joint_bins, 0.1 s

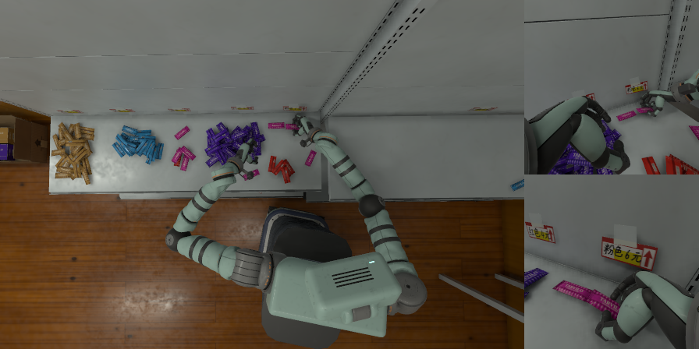R joints 69 1 -42 49 52 -44 59, 623 172 7, -12 60 -79, 98 20 0, 12, tips 14 21 90, 14 55 92, 5 37 56. L joints 4 63 10 129 77 -64 79, 471 295 127, 16 -60 -79, -97 -26 0, 22, tips 13 -15 91, 14 -63 92, 5 -37 62. Torso joints 151. Base. Camera 344 238 1174, 4 2 -100, 19 -98 -1

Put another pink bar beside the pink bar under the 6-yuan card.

128 127 128 126 128 129 126 32 128 128 128 128 129 129 128 128 128 128 128 128 128 128 128 128 70 128 128 128 128 128 128 128 128 128 128 128 128 128
